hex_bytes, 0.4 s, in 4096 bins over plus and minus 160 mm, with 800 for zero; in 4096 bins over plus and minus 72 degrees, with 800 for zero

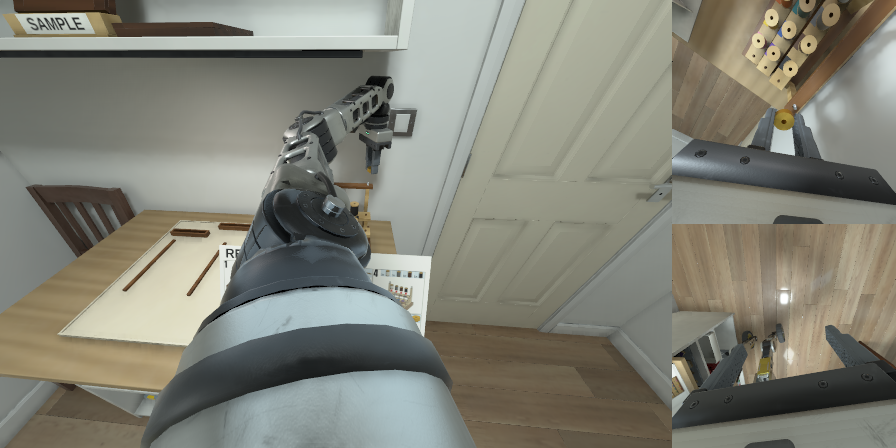R 396 308 -336, 0 100 0, 17 0 -98, 110. L 111 280 663, 1 100 -1, -35 1 94, 25. Base. Head 80 37. Camera 572, 0 60 80, 100 0 0

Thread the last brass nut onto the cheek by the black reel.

8008008008008008000007EB8E98F37FE7F978BDC1800800800800800
